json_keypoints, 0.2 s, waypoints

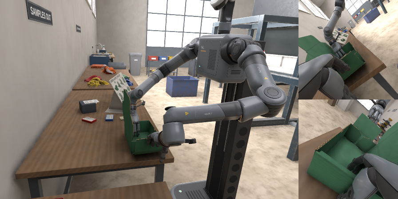R 521 -72 19, 0 -2 -100, 0 100 -2, 53, tips 17 13 124, 27 83 124, 6 83 124, -16 83 121. L 472 280 96, 7 -24 -97, -5 97 -25, 74, tips 17 -6 126, 28 -94 127, 6 -99 125, -18 -104 121. Base. Camera 697 970 563, -23 -93 -30, -97 23 4
{"right": {"points": [520.4, -69.5, 139.4, 520.6, -108.4, 20.1, 520.7, -35.3, 18.7], "thumb": [16.9, 13.0, 124.0], "index": [26.8, 82.5, 124.3], "middle": [5.6, 82.8, 124.1], "ring": [-15.9, 83.4, 121.0]}, "left": {"points": [463.8, 309.2, 212.4, 469.7, 325.6, 84.7, 474.3, 234.7, 107.7], "thumb": [16.9, -6.2, 125.6], "index": [27.8, -94.1, 126.9], "middle": [5.6, -99.2, 125.4], "ring": [-17.7, -104.3, 121.2]}, "base": [0.0, 0.0, 0.000]}

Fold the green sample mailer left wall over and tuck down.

{"right": {"points": [518.6, -67.6, 130.6, 519.2, -107.3, 11.2, 519.3, -32.1, 9.9], "thumb": [16.8, 12.3, 124.3], "index": [27.2, 82.8, 124.4], "middle": [5.6, 83.1, 124.2], "ring": [-15.9, 84.0, 120.8]}, "left": {"points": [474.4, 236.5, 208.7, 480.8, 235.4, 81.5, 484.8, 155.4, 111.0], "thumb": [17.0, -12.1, 125.1], "index": [28.2, -92.8, 127.0], "middle": [5.6, -95.5, 124.5], "ring": [-17.4, -95.1, 121.1]}}
